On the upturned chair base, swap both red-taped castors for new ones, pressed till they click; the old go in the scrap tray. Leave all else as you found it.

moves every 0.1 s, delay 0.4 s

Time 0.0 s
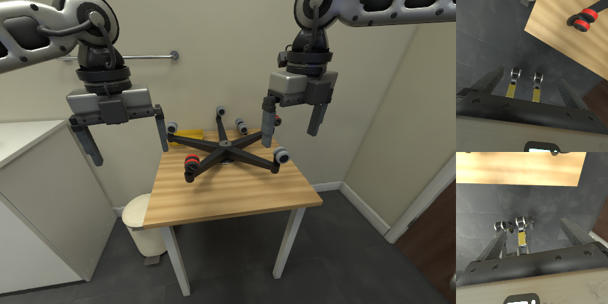C534 R532543329500600500592500540110e593488291 L452548321500600500592500540110e408510265 E476533

hold
R500502500 L500502500
R500509500e500509500 L500509500e500509500
R500517500e500518500 L500517500e500517500
R500523500e500522500 L500523500e500522500
R500526500e501522501 L500526500e499524500
R500524500e501521501 L500524500e499522500
R500521500e500520500 L500520500e500520500
R500520500e500520500 L500519500e500520500
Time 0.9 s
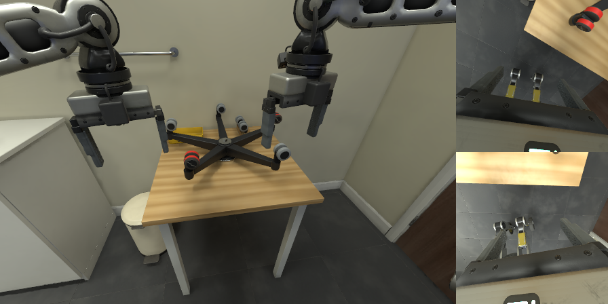C534 R532543329500600500592500540110e593487291 L452548321500600500592500540110e408509265 E476533

R500519500e500520500 L500519500e500520500
R500517500e500519499 L500518500e501519500
R500512500e499518498 L500513500e502516500
hold
hold
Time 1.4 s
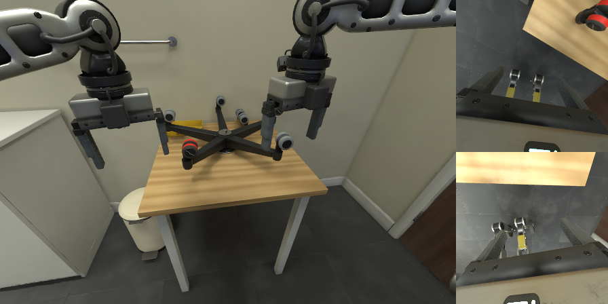C534 R532545329500600500592500540110e593488291 L451549321500600500592500540110e408509265 E476533

hold
hold
hold
B500500499
B502500494
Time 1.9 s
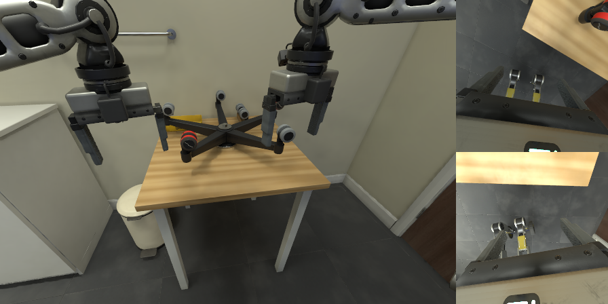C534 R532542329500600500592500540110e593488290 L452547321500600500592500540110e409509265 E476533

B507500484
B511500472
R501501501 L501501501 B515499462
B519499453
B522499444
B525499436
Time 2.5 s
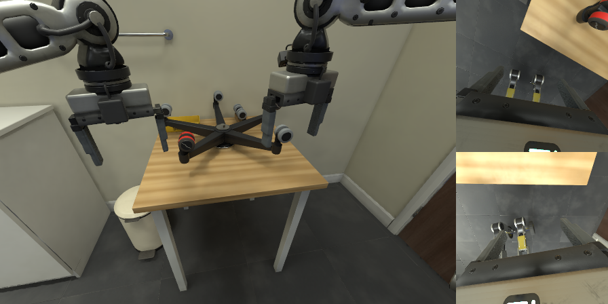C534 R532542329500600500592500540110e593488291 L451547321500600500592500540110e408509265 E476533

L501500500 B527498431
R501500500 B529498427
B530498423
B531498421
B531498422
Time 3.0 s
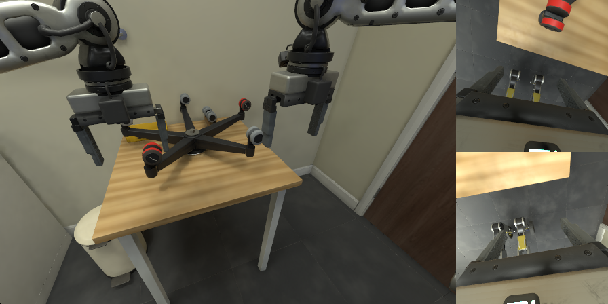C534 R532543329500600500592500540110e593488291 L452548321500600500592500540110e409509265 E476533

B530498424
B528498428
B526498432
B524498438
B521499446
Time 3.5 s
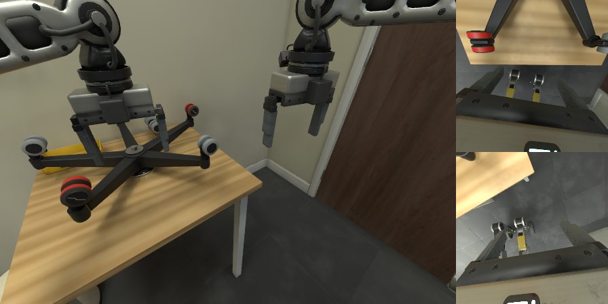C534 R532543329500600500592500540110e593488290 L452548321500600500592500540110e409509265 E476533

B518499455
R499500499 B514500465
R499500500 L499500500 B510500475
B506500485
R499500500 L499500499
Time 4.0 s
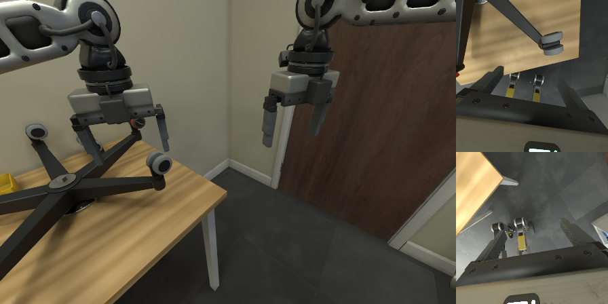C534 R532543329500600500592500540110e593488290 L452548321500600500592500540110e409509265 E476533

hold
hold
hold
hold
E504501
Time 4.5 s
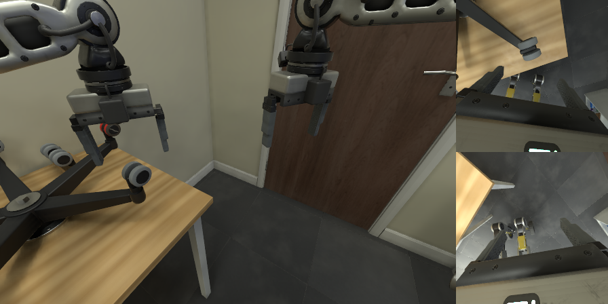C534 R532543329500600500592500540110e593488290 L452548321500600500592500540110e409509265 E476533

E522507
E551516
E585527
E614536
E635543
E644546
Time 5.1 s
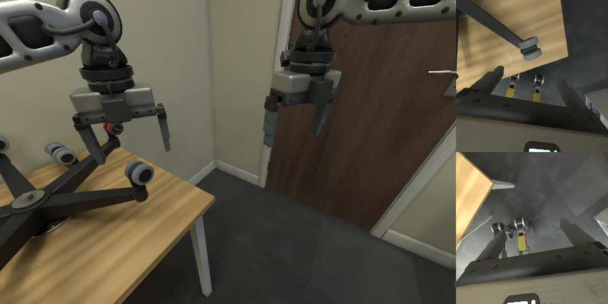C534 R534542328500600500593500537110e594488288 L454547322500600500593500538110e409509268 E478534

E642545
E627540
E602532
E569522
hold
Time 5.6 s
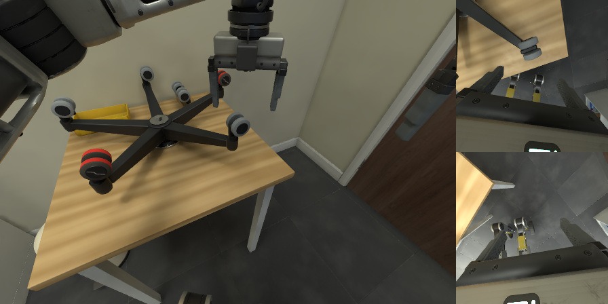C545 R586538293500600500598500479110e613483226 L516543333500600500598500479110e449505313 E512545

hold
hold
hold
hold
hold
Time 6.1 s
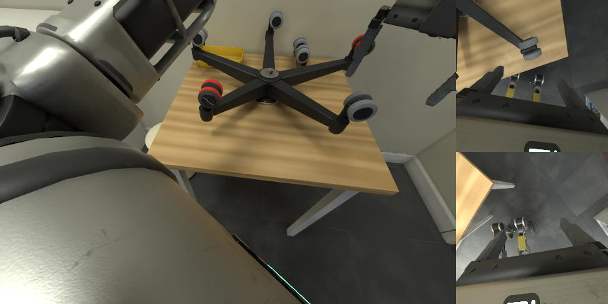C555 R607535243500600500574500433110e597480172 L566540313500600500574500433110e498501329 E542554

hold
L487500504500497500500
L474501508499492500496
L466501510498484501500
L465501510498476502494
L466500509497472502500
L468501509497472502494
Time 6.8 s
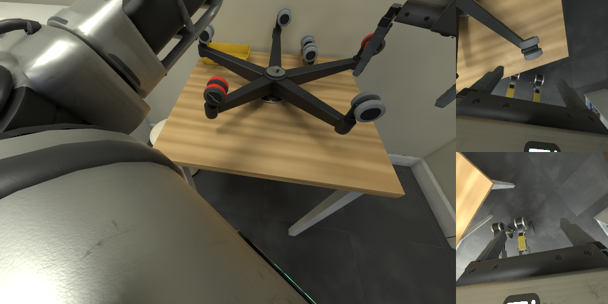C555 R607535241500600500573500432110e596480170 L565540312500600500574500433110e497501331 E543554

L469501508497472501500
L469501508497471501495
L469501508497471501500e464500506
L470501509497472500494
L470500509497472500500
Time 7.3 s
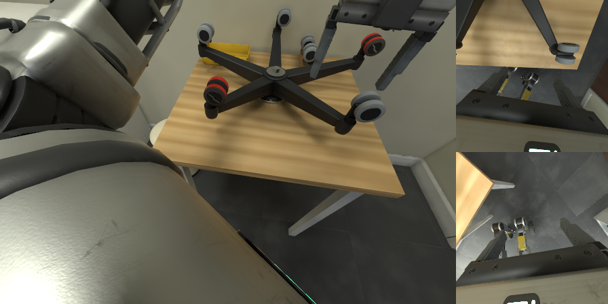C555 R607534241500600500573500432110e596480170 L547540317499600495596500470094e480503339 E543554

L470501509496472500494
L470501509497472499500
L470501509497472499497
L470500509497472499500
L470501509498471499500
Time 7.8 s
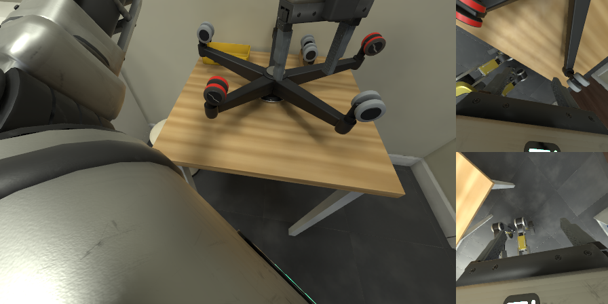C555 R607534241500600500573500432110e596480170 L530540322503599490597500524083e460504342 E543554

L470501509498471498500
L470501510498472498500
L470501511498472498500
L470502511499473498500
L467506511499476498500
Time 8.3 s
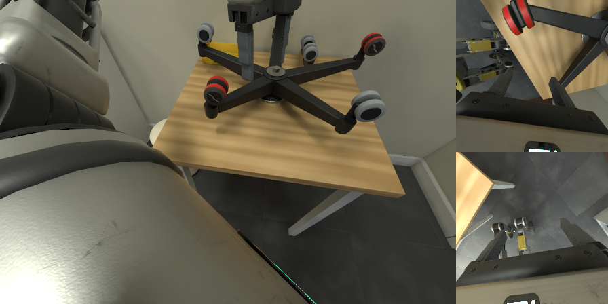C555 R607534241500600500573500432110e596480170 L514541327512599489570500571074e439508340 E543554

L465510512499481498500
L474512509500490499500
L486512505
L495509501500500501500
L499505500
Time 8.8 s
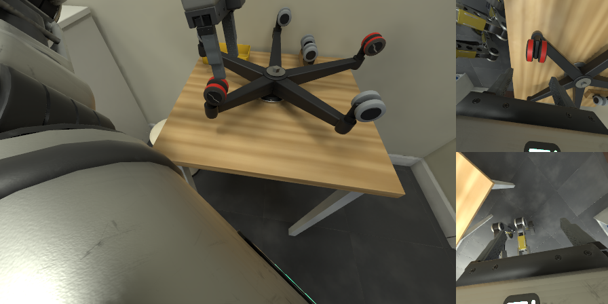C555 R607534241500600500573500432110e596480170 L497542333521598494526500597074e418516332 E543554

hold
hold
hold
L503512500
L506525499
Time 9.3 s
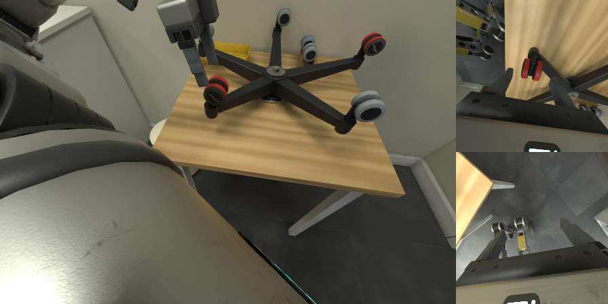C555 R607534241500600500573500432110e596480170 L489547335522597496517500599074e411520326 E543554

L507531499
L506530499
L505524499
L504517499
L502509499
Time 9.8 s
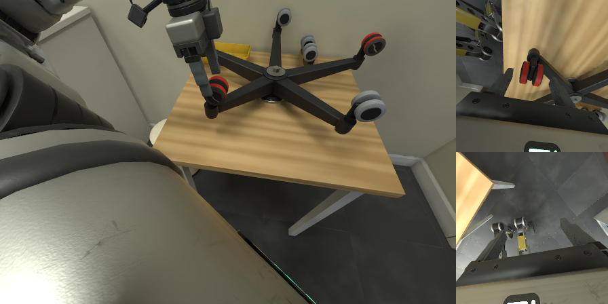C555 R607534241500600500573500432110e596480170 L491555335522597496517500599074e410521326 E543554

hold
hold
L500499500500500500460
L500499500500500500460
L500500500500500500460
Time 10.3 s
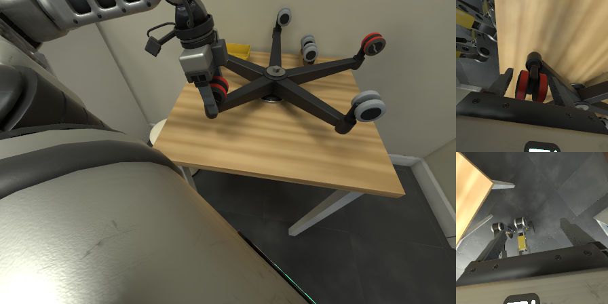C555 R607534241500600500573500432110e596480170 L493564335522597496517500599074e410522326 E543554

L500500501500500500460
L500500501500500500490
L500500501500500500490
L500500501500500500490
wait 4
L500491501
L500482501
L501474501
L502470503
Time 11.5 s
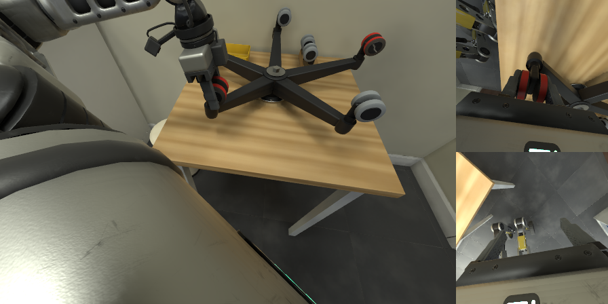C555 R607534241500600500573500432110e596480170 L493564335522597496517500599044e410522326 E543554

L503461507e511488507
L505454511
L506453512
L506458512
L505467509
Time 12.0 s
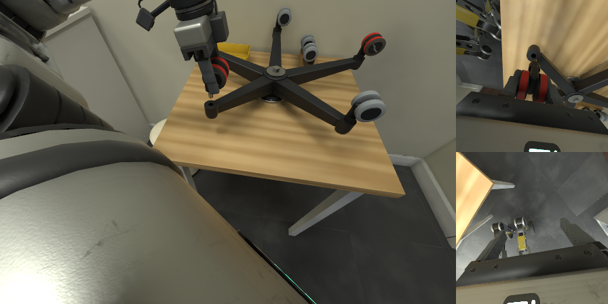C555 R607534241500600500573500432110e596480170 L493552336522597496517500599044e412521328 E543554

L504477506
L502489504
hold
L500500500
hold
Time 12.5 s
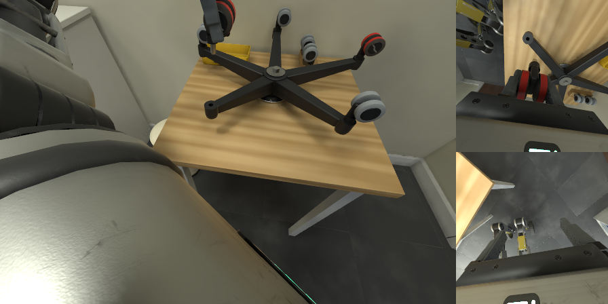C555 R607534241500600500573500432110e596480170 L496530341522597496517501599044e421513333 E543554

B501500499
B508500491
B522500476
B538499460
R502501500 B549498448
L502500500 B554497442
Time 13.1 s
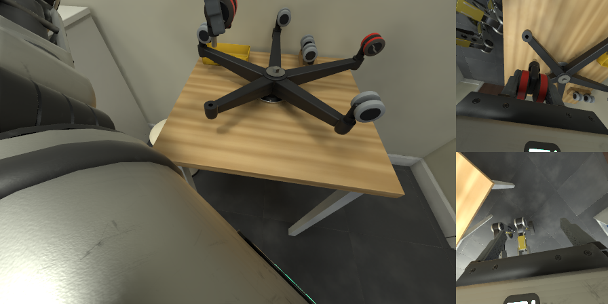C555 R607534241500600500573500432110e596480170 L496529342522597496517500599044e423512334 E543554

B553497443
B547497449
B536498461
B521499476
R499499500 L498499500
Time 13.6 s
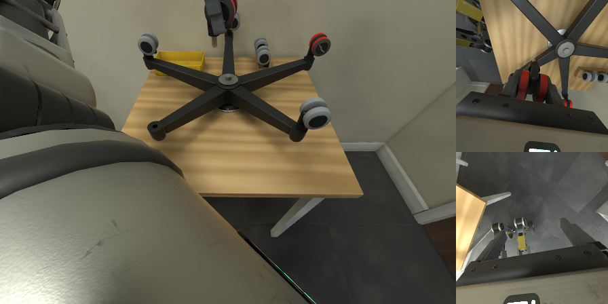C555 R607534241500600500573500432110e595480170 L497529342522597496517500599044e418511330 E543554

R498499500 L497499499
hold
hold
hold
hold
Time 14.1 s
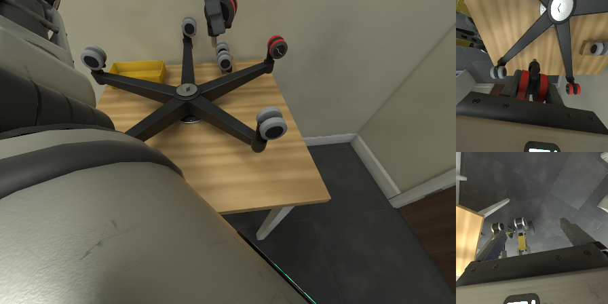C555 R607534241500600500573500432110e596480170 L496529342522598496517501599044e423511334 E543554

L490505509500502500500
L478511519501504501500
L467517529501511504500
L460521534502519507500
L456523537503524508500
L455523539504526508500
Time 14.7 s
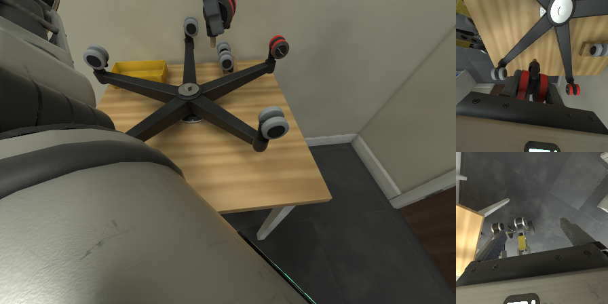C555 R607534241500600500573500432110e596480170 L495529343522598496518500598044e421512333 E543554

L455523540505527508500
L455523540506527508500
L454523541507527507500
L455522541508528506500
L456522541509528505500
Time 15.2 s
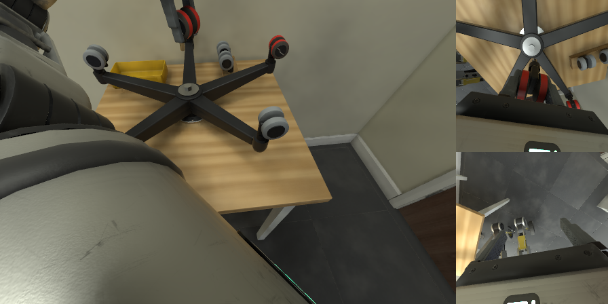C555 R607534241500600500573500432110e596480170 L473541362509599494551500586044e415519329 E543554

L457523542509527505500
L457523542509527504500
L458524541509526503500
L462526537508520502500
L469526531506513501500
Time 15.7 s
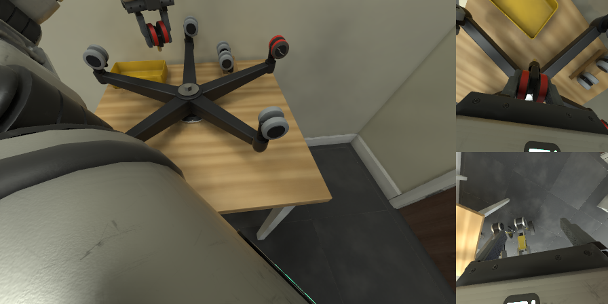C555 R607534241500600500573500432110e596480170 L449553384498600505587499549044e410522326 E543554

L481521520503507501500
L491515510
L497509504
L500505502
hold
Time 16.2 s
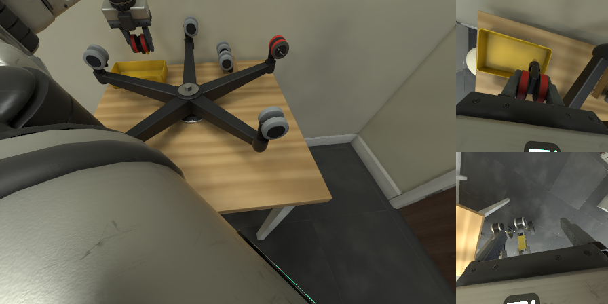C555 R607534241500600500573500432110e596480170 L427567404498598519599500512044e409523325 E543554

hold
hold
hold
hold
L500499499
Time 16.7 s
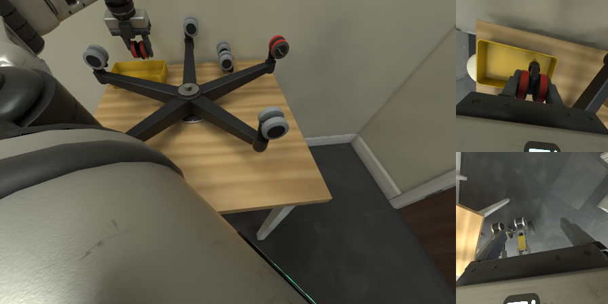C555 R607534241500600500573500432110e596480170 L425572407498598520600500509044e410523326 E543554

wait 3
L500511500
L499522500
L499526500
L500524500501500499508
L500520500
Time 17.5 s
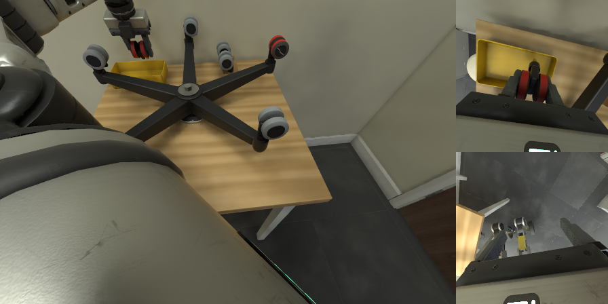C555 R607534241500600500573500432110e596480170 L425573407498598521600500509044e410523325 E543554

L500515498500500500500
L501511495
L501509493
L500511492
L500510493499500500511
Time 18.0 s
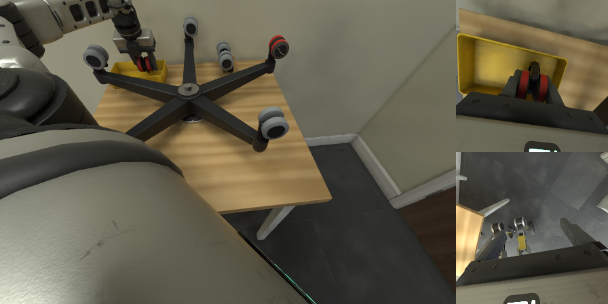C555 R607534241500600500573500432110e596480170 L425586407498598521600500509045e409524325 E543554

L500507496
L500502499
hold
hold
hold
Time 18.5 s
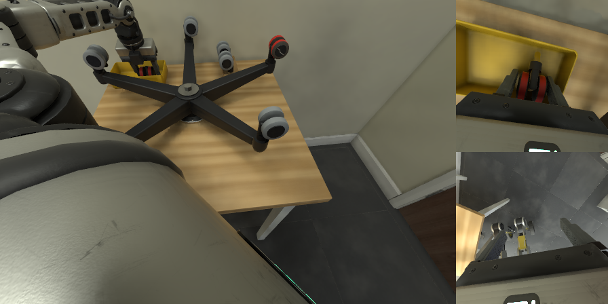C555 R607534241500600500573500432110e596480170 L425590403498598521600500509056e407525323 E543554

L500486497
L502471494
L511460491499498500500
L523456490498494500503
L538463490496487499500
L550473491494479499503
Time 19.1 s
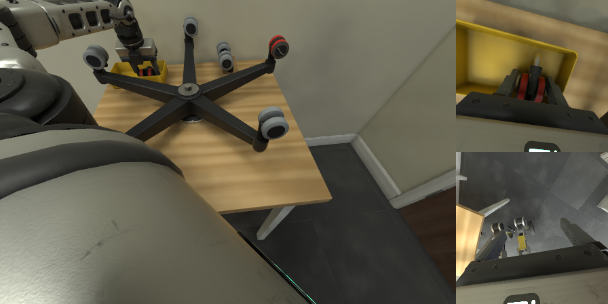C555 R607534241500600500573500432110e596480170 L425588403498598521600500509056e407524323 E543554

L557480492493474498500
L558482492493472497505
L557483492493471496500e535493523
L558483492493471495504e535491520
L559483493494471494500e536491518
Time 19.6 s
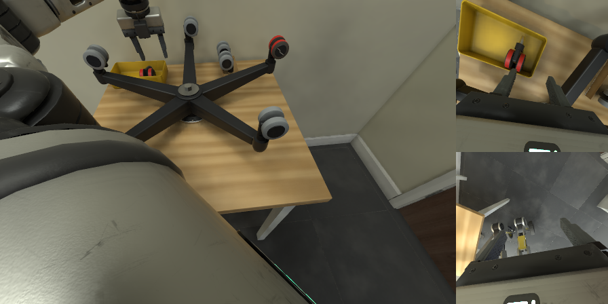C555 R607534241500600500573500432110e596480170 L441569398496599515596500528062e410523326 E543554

L559484493495471494503
L558483493496471494500
L559483494496471493500
L559483495497471492500
L559483495498471492500
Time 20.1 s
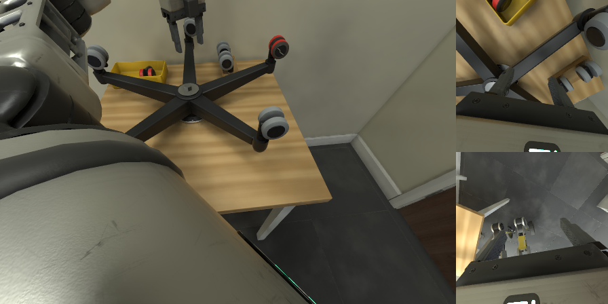C555 R607534241500600500573500432110e596480170 L473558394500600500567500574071e429519338 E543554

L559484495499472492500
L559486495500474493500
L555491496500481495500
L547496497500489496500
L531503498500495498500
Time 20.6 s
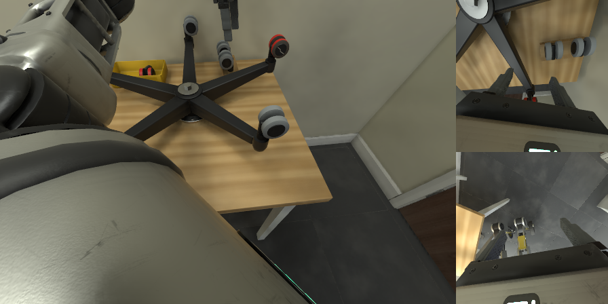C555 R607534241500600500573500432110e596480170 L505549390514599497519500598074e448515343 E543554

L516507499
L507506501
L502504501
L500502500
hold
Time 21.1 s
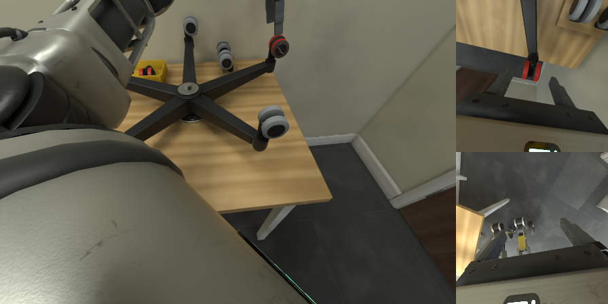C555 R607534241500600500573500432110e596480170 L532545388522598502488501599074e466513344 E543554

hold
L502512501
L505525501
L507531501
L507530501
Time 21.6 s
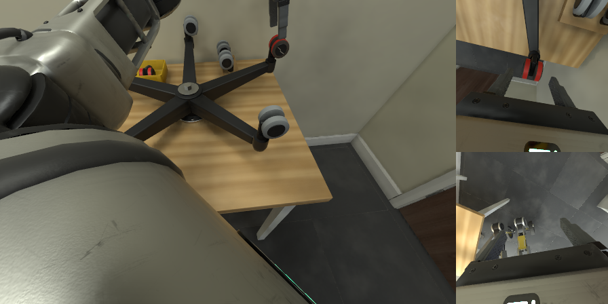C555 R607534241500600500573500432110e596480170 L534547388522598502488500599074e467514344 E543554

L506524500
L504517500
L502508500
hold
L500500500
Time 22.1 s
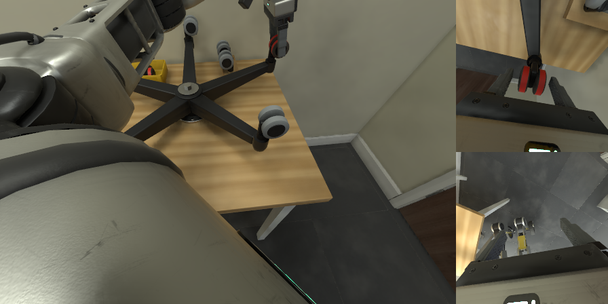C555 R607534241500600500573500432110e596480170 L536560389522598502489501599074e468519344 E543554

L500500500501501500460
L500500500500501500460
L500500500500500500460
L500500500500500500460
L500500500500500500490
L500500500500500500490
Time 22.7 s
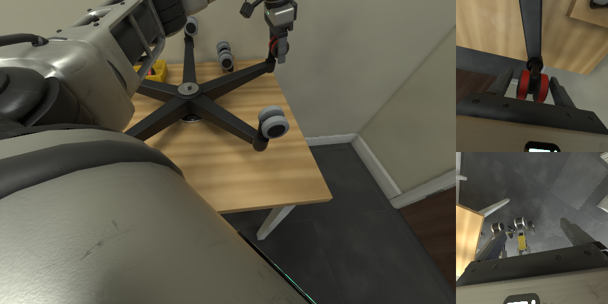C555 R607534241500600500573500432110e596480170 L537564389522597503489500599068e468521344 E543554

L500500500500500500490
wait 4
L500490500
L500479500
L497464500
L490464500
L471472503499500502500
L451481506499500504500
L440494507499500505500
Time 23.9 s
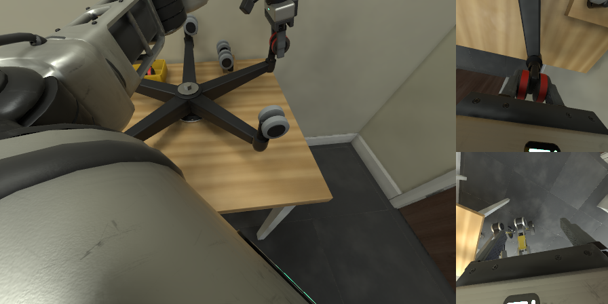C555 R607534241500600500573500432110e596480170 L537560389522597503489500599044e469519344 E543554

L438504507499500506500
L438510507499500507500
L438510506499501507500
L437510506499501507500
L438510507499500507500e468502491
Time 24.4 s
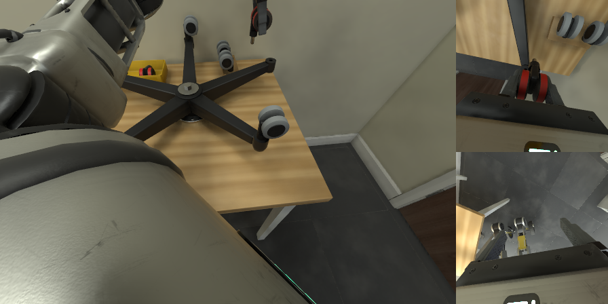C555 R607534241500600500573500432110e596480170 L518547391518598502489500599044e457514344 E543554

L438510507499500507500e470501490
L438509507499500507500
L438509507500500507500
L438510507500500507500
L438510506499501507500
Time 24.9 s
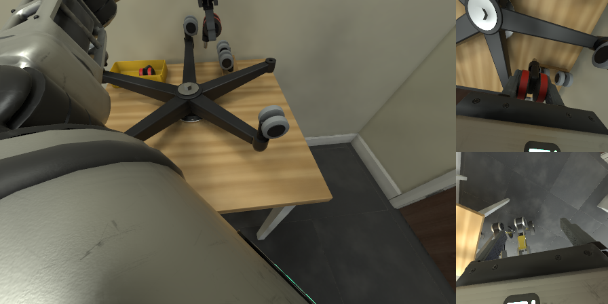C555 R607534241500600500573500432110e596480170 L484553395505600500490500600044e437517341 E543554

L438509507499501507500
L438509507500500507500
L438510507500500507500
L438511507500500506500
L441512507500500505500
